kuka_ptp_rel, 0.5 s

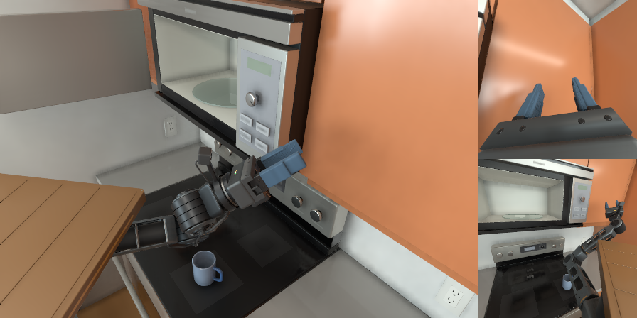R joints 58 83 42 110 14 -64 118, 305 -618 662, 14 -81 57, -98 -4 19, 56. Torso joints 326. Camera -170 -581 944, 84 11 -53, 14 -99 2

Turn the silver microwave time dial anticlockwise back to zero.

PTP_REL {A1 7.68, A2 3.50, A3 -6.86, A4 -2.66, A5 8.15, A6 -16.56, A7 -6.24}
SET_torso({t1 -5.1})
